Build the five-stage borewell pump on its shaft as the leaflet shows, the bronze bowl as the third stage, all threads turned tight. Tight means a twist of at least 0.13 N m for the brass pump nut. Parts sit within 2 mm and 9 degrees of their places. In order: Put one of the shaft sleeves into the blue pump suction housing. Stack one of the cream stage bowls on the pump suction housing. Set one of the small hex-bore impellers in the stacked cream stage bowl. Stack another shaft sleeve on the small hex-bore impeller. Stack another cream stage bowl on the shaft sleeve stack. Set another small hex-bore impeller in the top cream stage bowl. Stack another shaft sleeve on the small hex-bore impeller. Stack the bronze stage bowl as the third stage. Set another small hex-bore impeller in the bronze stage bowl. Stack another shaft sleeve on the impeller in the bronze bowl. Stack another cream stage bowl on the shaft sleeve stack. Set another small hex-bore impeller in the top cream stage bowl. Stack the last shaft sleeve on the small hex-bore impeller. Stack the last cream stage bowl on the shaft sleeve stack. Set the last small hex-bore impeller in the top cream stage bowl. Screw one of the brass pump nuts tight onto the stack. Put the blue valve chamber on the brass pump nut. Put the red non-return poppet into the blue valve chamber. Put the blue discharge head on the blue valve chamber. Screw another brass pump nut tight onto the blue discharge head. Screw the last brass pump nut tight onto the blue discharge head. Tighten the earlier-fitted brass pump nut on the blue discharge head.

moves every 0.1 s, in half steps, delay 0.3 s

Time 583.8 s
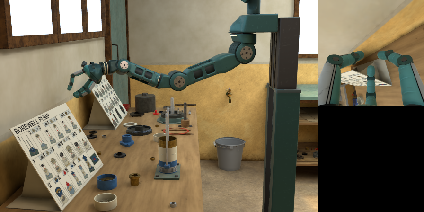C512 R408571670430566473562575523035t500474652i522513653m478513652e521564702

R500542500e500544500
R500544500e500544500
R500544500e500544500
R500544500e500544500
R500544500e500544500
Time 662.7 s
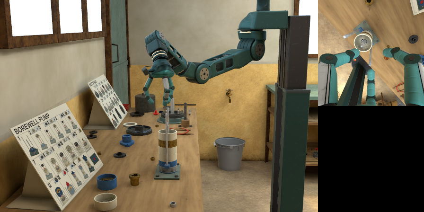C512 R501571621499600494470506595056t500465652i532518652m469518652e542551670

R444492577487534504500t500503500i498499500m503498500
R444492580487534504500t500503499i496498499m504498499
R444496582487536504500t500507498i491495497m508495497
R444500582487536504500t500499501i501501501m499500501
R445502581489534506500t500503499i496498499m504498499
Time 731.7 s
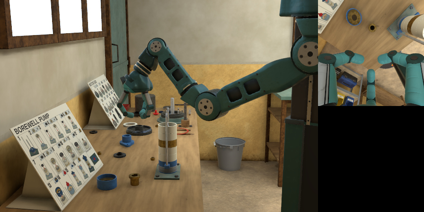C512 R483577572500600500599500514033t500475636i521512636m479512636e542561545

B500500562
B500500568
R501498499 B500500572
B500500572
B500500569
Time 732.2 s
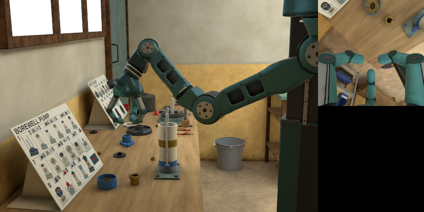C512 R476577553500600500596500528033t500475636i521512636m479512636e539561532

B500500562
B500500553
B500500542
R500500503 B500500529
B500500515
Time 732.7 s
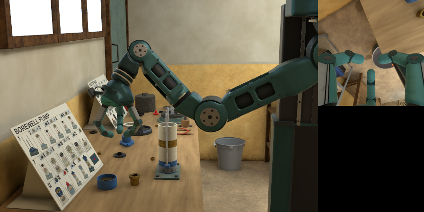C512 R472577512500600500584500554033t500475636i521512636m479512636e537561512

R499500504 B498500504
B493500499
B485500499
B476500499
B468500499
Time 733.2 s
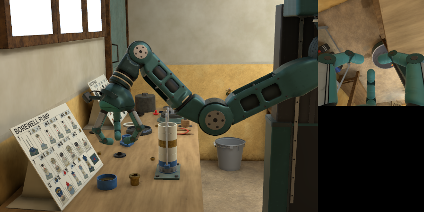C512 R473577499500600500578500562033t500475636i521512636m479512636e538561505

B462500499
B456500500
B450500500
B444500500
B440500500
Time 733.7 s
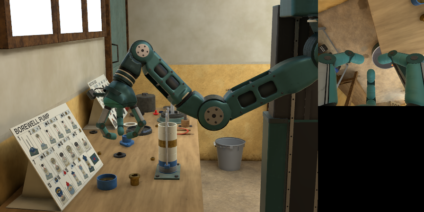C512 R474577513500600500578500562033t500475636i521512636m479512636e539561519

B436500500
B433500500
B431500500
B430500500
B430500500
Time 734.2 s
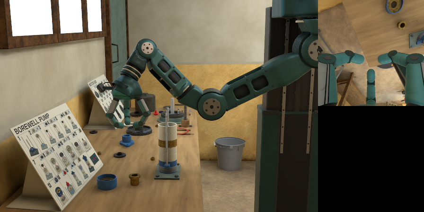C512 R477577545500600500578500562033t500475636i521512636m479512636e542561550

B430500500
B431500500
B434500500
B437500500
B441500500
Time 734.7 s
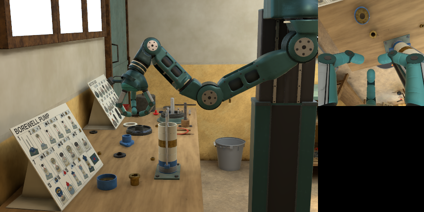C512 R480577583500600500578500562033t500475636i521512636m479512636e545561589

B446500500
R500500497501500499500 B451500500
B457500500
B464500500
B471500500
